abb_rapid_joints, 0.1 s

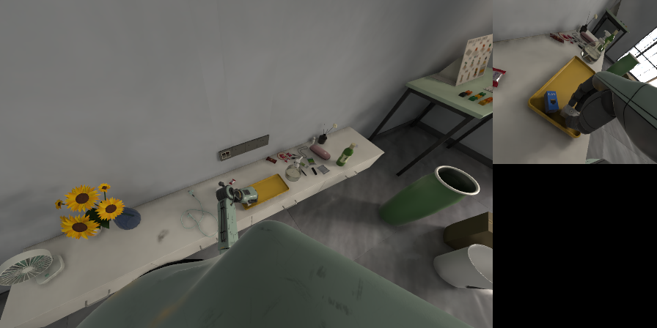R joints 52 5 89 -36 -79 70, 288 -448 35, -1 -3 -100, -49 -87 3, 21, tips 20 36 149, 30 76 150, 8 75 150, -13 49 80. Torso joints 397. Base. Head -59 52. Camera 69 -65 940, 32 -53 -78, -86 -51 0
MoveAbsJ [51.9,4.7,88.5,-36.2,-78.8,70.3], vmax, fine, tool0;
g_MoveTo 20.5;
Set_thumb [19.5,36.1,148.8];
Set_index [30.5,76.3,149.7];
Set_middle [8.4,75.0,150.2];
Set_ring [-13.5,48.5,79.9];
Set_torso [396.6];
Set_base [0.0,0.0,0.0];
Set_head [-59.2,51.6];

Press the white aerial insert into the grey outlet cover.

g_MoveTo 5.1;
Set_thumb [19.5,35.1,148.8];
Set_index [30.5,75.3,150.7];
Set_middle [8.4,75.0,149.2];
Set_ring [-13.5,48.5,80.2];
Set_head [-59.0,51.6];
